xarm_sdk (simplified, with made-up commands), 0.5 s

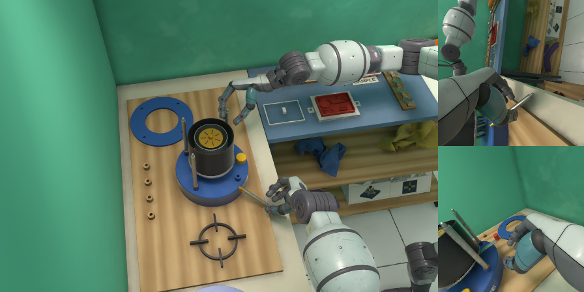R 759 -455 914, 47 60 -64, 78 -62 0, 29, tips 22 33 153, 30 82 155, 6 83 154. L 657 -165 850, 60 -16 -79, 41 90 12, 27, tips 22 -36 153, 30 -83 154, 5 -84 154. Base. Camera 852 490 2049, -3 -59 -81, -100 7 -1
right.set_servo_cartesian([758.7, -455.4, 914.4, -179.6, -50.0, 51.4])
right.set_gripper_position(206)
right.move_thumb(21.6, 33.2, 152.9)
right.move_index(29.8, 82.4, 154.9)
right.move_middle(5.7, 82.6, 154.4)
left.set_servo_cartesian([657.2, -164.9, 849.9, 171.1, 37.2, 150.0])
left.set_gripper_position(190)
left.move_thumb(21.7, -36.5, 152.7)
left.move_index(29.7, -83.0, 154.5)
left.move_middle(5.4, -83.8, 154.2)
base.move(0.0, 0.0, 0.0)

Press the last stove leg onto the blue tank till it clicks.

right.set_servo_cartesian([758.5, -455.4, 914.6, -179.6, -50.1, 51.4])
right.move_thumb(21.3, 33.2, 152.7)
right.move_index(29.8, 82.3, 154.9)
right.move_middle(5.8, 82.8, 154.5)
left.set_servo_cartesian([666.9, -166.9, 836.9, 171.1, 37.3, 150.1])
left.set_gripper_position(203)
left.move_thumb(21.3, -34.1, 153.1)
left.move_index(30.2, -82.9, 154.3)
left.move_middle(5.6, -82.1, 154.1)
